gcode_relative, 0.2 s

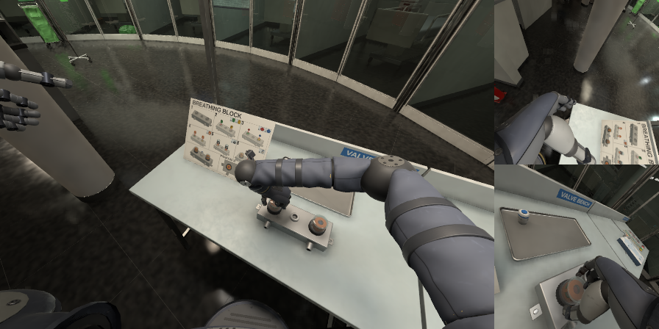R 488 -49 88, 0 1 -100, 22 -97 -1, 39, tips 15 10 124, 15 84 126, 7 44 72, -10 40 63, -22 40 57. L 394 410 508, 71 -27 -65, 6 -90 43, 96, tips 15 12 123, 21 -106 124, 4 -106 125, -13 -107 122, -28 -104 102. Base. Camera 130 10 661, 68 8 -73, 12 -99 0

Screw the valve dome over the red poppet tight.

T1 G91 G1 X0.5 Y-0.3 Z0.3 A0.0 B-0.5 C22.0 S39.2
T1 M100 (ring) 0.0 -0.2 0.9
T1 M100 (little) -0.1 -0.4 1.2
